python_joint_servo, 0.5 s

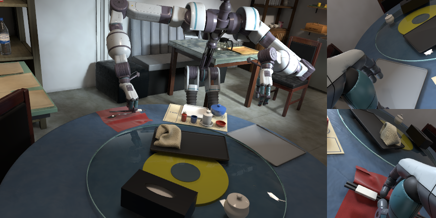R joints 58 99 -78 107 105 -11 -24, 468 -610 40, 0 0 -100, 96 29 0, 0, tips 24 43 133, 27 70 136, 9 55 79. L joints 70 45 -55 128 37 -87 54, 623 99 206, 1 -1 -100, -98 20 -1, 77, tips 21 -9 153, 30 -106 155, 6 -106 155. Torso joints 480. Base. Camera 1977 -734 794, -88 19 -43, 16 98 9
right.servo_j([1.005, 1.735, -1.356, 1.869, 1.826, -0.191, -0.426])
right.gripper.move(0.000)
right.move_thumb(0.024, 0.043, 0.133)
right.move_index(0.027, 0.070, 0.136)
right.move_middle(0.009, 0.055, 0.079)
left.servo_j([1.227, 0.790, -0.956, 2.239, 0.642, -1.521, 0.946])
left.gripper.move(0.077)
left.move_thumb(0.021, -0.009, 0.153)
left.move_index(0.030, -0.106, 0.155)
left.move_middle(0.006, -0.106, 0.155)
torso.move(0.480)
base.move(0.000, 0.000, 0.000)

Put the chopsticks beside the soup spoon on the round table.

right.servo_j([1.209, 1.771, -1.581, 1.822, 2.240, -0.231, -0.911])
right.move_thumb(0.025, 0.048, 0.131)
right.move_index(0.028, 0.067, 0.134)
left.servo_j([1.226, 0.790, -0.957, 2.238, 0.642, -1.521, 0.946])
left.gripper.move(0.078)
left.move_thumb(0.022, -0.008, 0.153)
left.move_middle(0.006, -0.107, 0.155)
